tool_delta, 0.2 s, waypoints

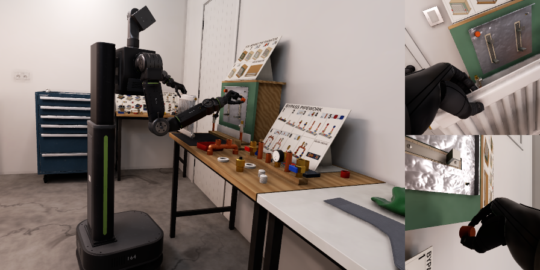R 224 31 1521, 99 6 -14, 15 -71 68, 8, tips 14 26 104, 14 55 105, 6 38 52, -9 36 47, -18 35 43. L -139 36 1895, 35 89 -30, -91 24 -34, 18, tips 12 -24 105, 17 -55 105, 3 -53 105, -11 -52 102, -24 -53 92. Base. Camera 1078, 1 16 99, 100 -7 0

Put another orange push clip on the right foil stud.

R521548475475493498492t501516495i502484495m500500500r500500500l500500500 L502500498500500500485t504479493i500509497m500505498r500503499l501501499 B500500500
